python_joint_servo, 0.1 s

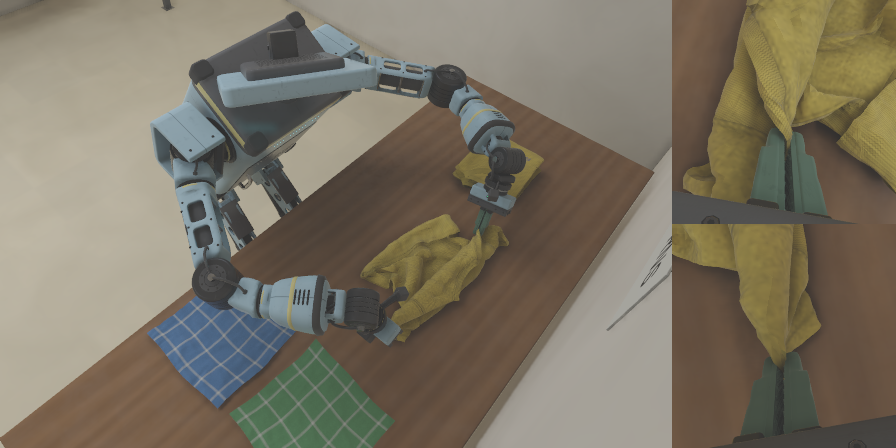R joints 107 34 -70 72 88 -78 -54, 657 -185 823, 13 38 -92, 99 -5 12, 3. L joints 117 42 -88 72 -73 66 -63, 658 229 828, 15 -46 -87, -99 -7 -13, 2. Torso joints 319. Base. Camera 879 -669 1903, -39 47 -79, 74 67 4
right.servo_j([1.876, 0.595, -1.213, 1.262, 1.535, -1.358, -0.943])
right.gripper.move(0.003)
left.servo_j([2.045, 0.730, -1.530, 1.250, -1.267, 1.155, -1.096])
left.gripper.move(0.002)
torso.move(0.319)
base.move(0.000, 0.000, 0.000)

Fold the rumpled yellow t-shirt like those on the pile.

right.servo_j([1.850, 0.609, -1.214, 1.291, 1.569, -1.405, -0.940])
right.gripper.move(0.000)
left.servo_j([2.036, 0.748, -1.544, 1.295, -1.267, 1.196, -1.086])
left.gripper.move(0.000)
